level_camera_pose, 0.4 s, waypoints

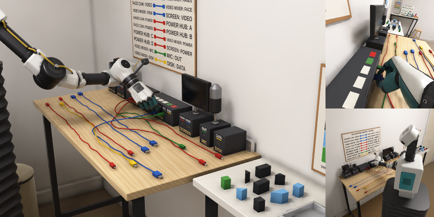R -42 553 1688, 43 88 19, 42 0 -91, 4, tips 10 35 122, 16 63 125, 7 45 62, -10 43 56, -22 42 51. Base. Camera 600, -1 31 95, 100 3 0
R489638672543588519542500409004t500500500i500500500m500500500r500500500l500500500 B500500500

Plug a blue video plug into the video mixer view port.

R489638672543588520543500410008t501497500i500503500m500500501 B500500501
